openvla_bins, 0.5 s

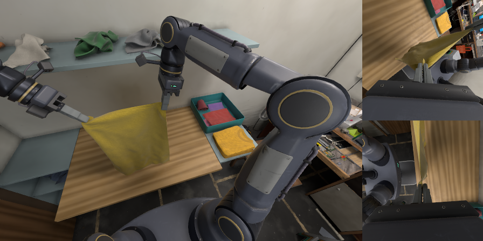R -62 -53 476, -23 76 61, -29 -65 70, 2. L -315 -6 426, 53 49 69, 81 -8 -57, 2. Base. Camera 1571, 0 -68 -73

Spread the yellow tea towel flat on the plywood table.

130 135 123 122 126 131 0 129 135 124 89 93 92 6 128 128 128
